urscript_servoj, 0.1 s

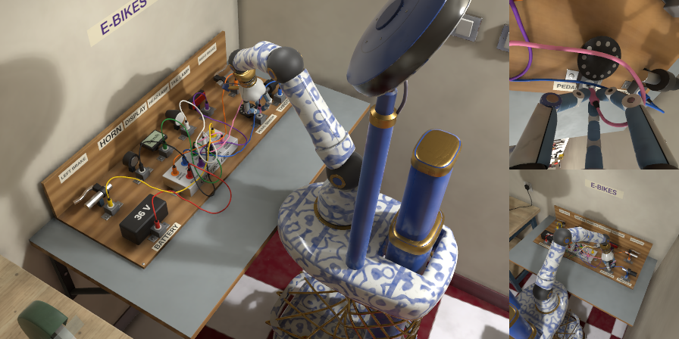R joints 1 34 -25 97 -7 50 83, 497 -241 75, -8 -32 -94, -16 -93 33, 9, tips 0 -15 145, 10 5 145, -10 5 145. Torso joints 505. Base. Camera -342 1078 1387, 38 -58 -72, -84 -54 -1
servoj([0.0121, 0.5913, -0.4435, 1.6845, -0.1185, 0.8692, 1.4428])
rq_move(239)
set_thumb([0.000, -0.015, 0.145])
set_index([0.010, 0.005, 0.145])
set_middle([-0.010, 0.005, 0.145])
set_torso([0.505])
set_base([0.000, 0.000, 0.0000])

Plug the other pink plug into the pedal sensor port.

servoj([-0.0052, 0.6045, -0.4426, 1.6930, -0.1623, 0.8554, 1.4973])
rq_move(255)
set_thumb([0.000, -0.001, 0.138])
set_index([-0.009, -0.005, 0.133])
set_middle([0.009, -0.005, 0.132])
